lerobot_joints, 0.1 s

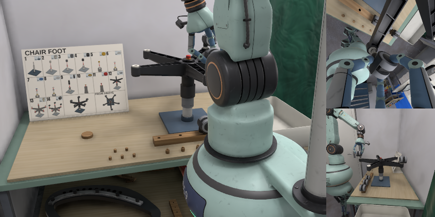R joints 89 -4 130 -18 59 101, -74 -303 344, -35 5 -94, -94 0 35, 44, tips 0 -27 146, 27 16 146, -28 15 145. Torso joints 310. Base. Camera 294 576 581, -21 -89 -40, -97 24 -2
{"j1.pos": 88.9, "j2.pos": -3.6, "j3.pos": 129.7, "j4.pos": -17.6, "j5.pos": 58.6, "j6.pos": 101.5, "grip.pos": 31, "thumb_x.pos": 0.0, "thumb_y.pos": -26.5, "thumb_z.pos": 145.7, "index_x.pos": 27.5, "index_y.pos": 16.2, "index_z.pos": 145.9, "middle_x.pos": -27.8, "middle_y.pos": 15.2, "middle_z.pos": 145.5, "t1.pos": 309.6, "forward.pos": 0.0, "left.pos": 0.0, "turn_left.pos": 0.0}

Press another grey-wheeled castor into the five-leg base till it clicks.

{"j1.pos": 88.6, "j2.pos": -3.2, "j3.pos": 130.2, "j4.pos": -17.7, "j5.pos": 57.8, "j6.pos": 102.1, "grip.pos": 21, "thumb_x.pos": 0.0, "thumb_y.pos": -7.6, "thumb_z.pos": 137.3, "index_x.pos": 0.7, "index_y.pos": 3.6, "index_z.pos": 132.9, "middle_x.pos": -1.0, "middle_y.pos": 3.8, "middle_z.pos": 133.5, "t1.pos": 309.7, "forward.pos": 0.0, "left.pos": 0.0, "turn_left.pos": 0.0}
